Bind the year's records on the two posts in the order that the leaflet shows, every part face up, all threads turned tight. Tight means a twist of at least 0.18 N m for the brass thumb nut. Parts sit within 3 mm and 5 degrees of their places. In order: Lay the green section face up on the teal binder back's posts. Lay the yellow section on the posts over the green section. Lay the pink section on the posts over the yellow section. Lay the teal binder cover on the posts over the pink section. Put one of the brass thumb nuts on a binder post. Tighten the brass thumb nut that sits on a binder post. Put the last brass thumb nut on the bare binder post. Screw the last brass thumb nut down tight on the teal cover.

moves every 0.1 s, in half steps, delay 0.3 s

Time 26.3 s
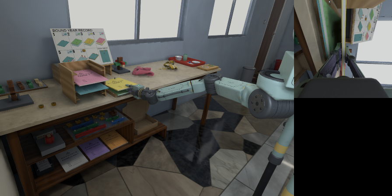C526 R475622543434506575496400505006e598585480

R500498500502500501510
R500498500502500501509
hold
R500500500500500500500
R499498502493500495508
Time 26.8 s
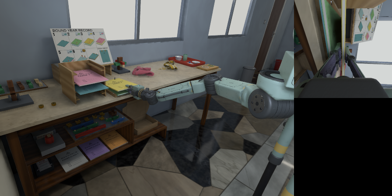C526 R475622543434506575496400504009e598585480

R499492504483500484500
R499486502473500476513
R501486498470500473500
R510490487471500475500e488400497
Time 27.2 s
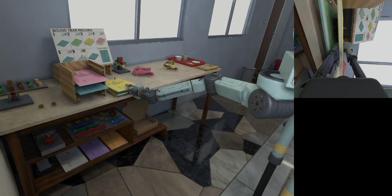C526 R475622543434510574494400507019e598584480

R525492471476500480500
R538494459484500485500
R545496451492500493500
R540492443
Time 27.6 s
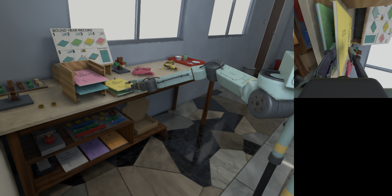C526 R476620543437533570478406525030e596566480

R532484431501500503500e538478502
R499478426508500507500e511494500
R457474429513500512500e471512497
R425470429514500514497e440524493
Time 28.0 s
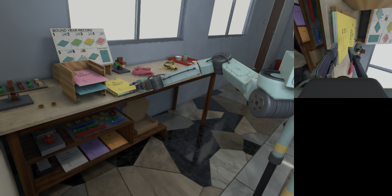C526 R485618531440542568472409531030e603557481

R418468430516500515500e429524489
R420468431517500516500e422528484
R418468430517500516500e420526479
R418470430516500513500e418524474
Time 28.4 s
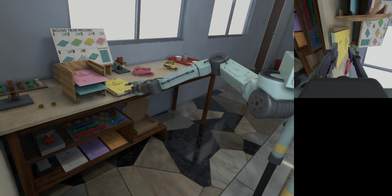C526 R478613518437533570478406525030e600557480

R419468429516500513500e418522469
R421468434516500515497e420520464
R420470442516500515500e418522458
R418476463514500512500e425520455
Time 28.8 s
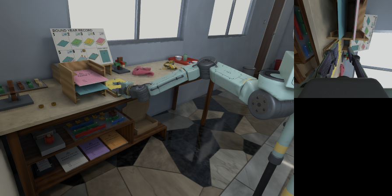C526 R459606502434516574489401512027e583562476

R421480494510500508500
R432490524507500505500
R442494542
R456500545
